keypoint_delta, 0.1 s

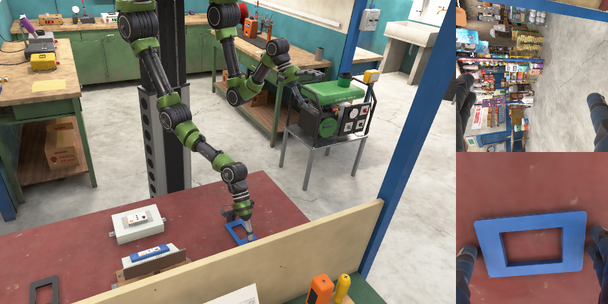R 84 907 875, 0 100 0, -48 0 88, 126, tips 0 -75 146, 12 74 146, -12 73 147. L 353 471 1213, 65 26 -71, -17 97 19, 126, tips 0 75 145, 12 -74 147, -12 -74 147. Base. Camera 921, 2 54 84, 100 -4 0

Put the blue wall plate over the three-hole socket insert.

R500501500495500508504500491t500511500i500489500m500495500 L500500500 B500500500
